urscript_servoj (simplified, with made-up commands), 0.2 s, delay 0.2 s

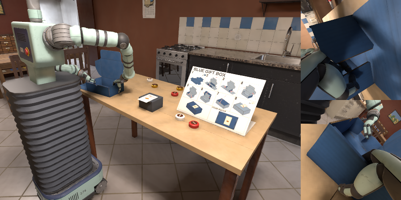R joints 82 41 -128 77 2 40 40, 429 -132 28, -2 14 -99, -16 98 14, 26, tips 13 20 104, 17 58 105, 3 58 105. L joints 9 46 -44 110 47 -21 -74, 409 130 47, 85 -11 -52, 18 98 7, 0, tips 15 -35 89, 16 -47 91, 5 -38 53. Torso joints 327. Base. Camera -391 -1217 545, 68 61 -41, 67 -74 1
right: servoj([1.4396, 0.7095, -2.2391, 1.3497, 0.0292, 0.7022, 0.6912])
right: rq_move(174)
right: set_thumb([0.013, 0.020, 0.104])
right: set_index([0.017, 0.058, 0.105])
right: set_middle([0.003, 0.058, 0.105])
left: servoj([0.1650, 0.7956, -0.7721, 1.9184, 0.8222, -0.3659, -1.2959])
left: rq_move(255)
left: set_thumb([0.015, -0.035, 0.089])
left: set_index([0.016, -0.047, 0.091])
left: set_middle([0.005, -0.038, 0.053])
set_torso([0.327])
set_base([0.000, 0.000, 0.0000])

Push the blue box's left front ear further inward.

right: servoj([1.4409, 0.7118, -2.2404, 1.3470, 0.0267, 0.7085, 0.6902])
right: rq_move(224)
right: set_thumb([0.013, 0.027, 0.104])
right: set_index([0.017, 0.048, 0.105])
right: set_middle([0.003, 0.049, 0.105])
left: servoj([0.1391, 0.6320, -0.6673, 1.9430, 0.7724, -0.6773, -1.0681])
left: set_thumb([0.016, -0.032, 0.089])
left: set_index([0.016, -0.049, 0.092])
left: set_middle([0.005, -0.037, 0.053])
